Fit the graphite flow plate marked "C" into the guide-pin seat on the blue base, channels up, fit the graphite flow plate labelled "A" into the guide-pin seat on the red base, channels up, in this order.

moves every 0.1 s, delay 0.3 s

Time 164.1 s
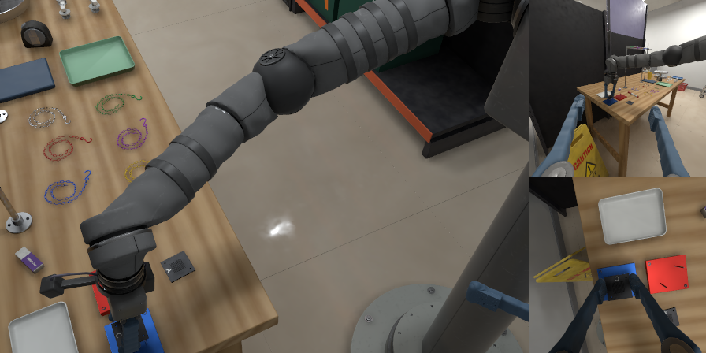C550 R442705338484598492456500590046e506629406 L561652316405508531532516594124e694686319

R500513500
R500514500
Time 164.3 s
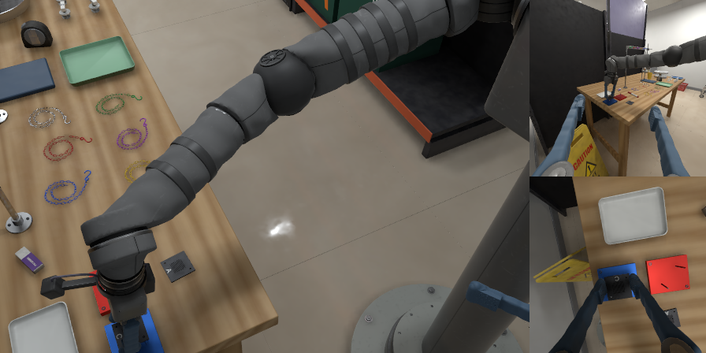C550 R442706338484598492456500590046e506630406 L561652316405508531532516594124e694686319

R500513500
R499511500
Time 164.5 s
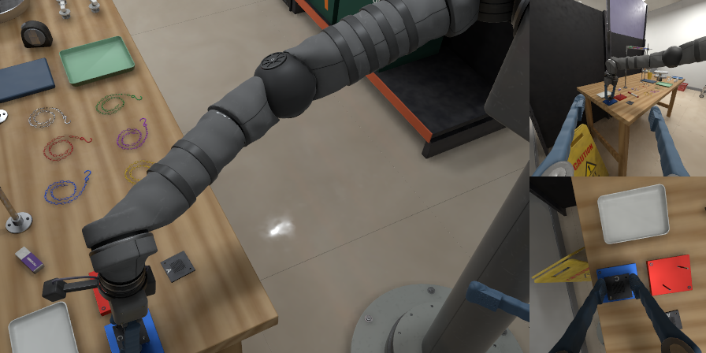C550 R442707338484598492456500590046e507630405 L561652316405508531532516594124e694686319

R499509500
hold
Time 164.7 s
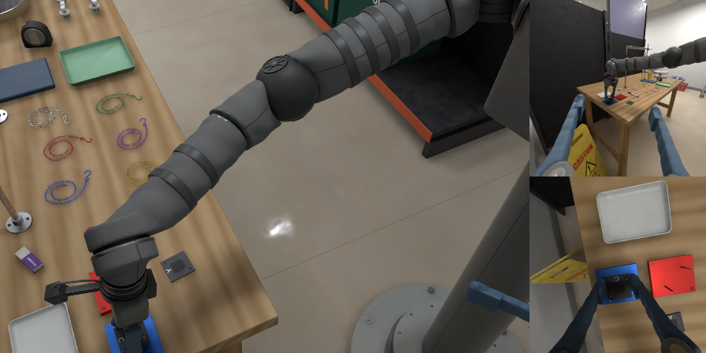C550 R442710338484598492456500590046e508631404 L561652316405508531532516594124e694686319

hold
hold
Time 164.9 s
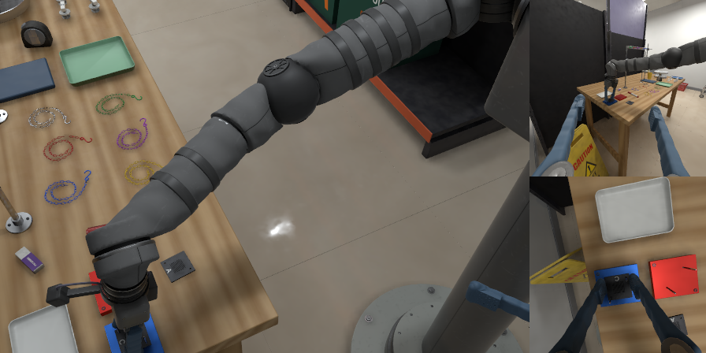C550 R442711338484598492456500590046e508632403 L561652316405508531532516594124e694686319

hold
R500502500500499501516
